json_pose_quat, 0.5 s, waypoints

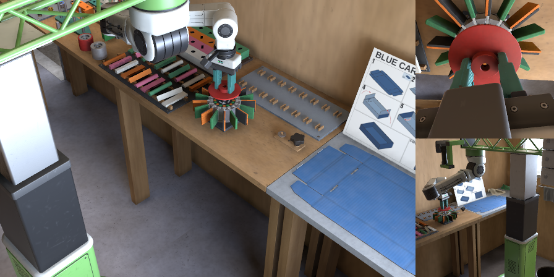R 644 80 129, 0 0 -100, 22 -98 0, 39. Base. Camera -415 -911 1161, 53 54 -65, 70 -71 -1
{"arm": {"position": [0.644, 0.080, 0.129], "rotation": [0.000, -0.994, -0.112, 0.000], "gripper": 0.039}, "base": [0.000, 0.000, 0.000]}

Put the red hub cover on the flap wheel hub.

{"arm": {"position": [0.643, 0.080, 0.121], "gripper": 0.029}}
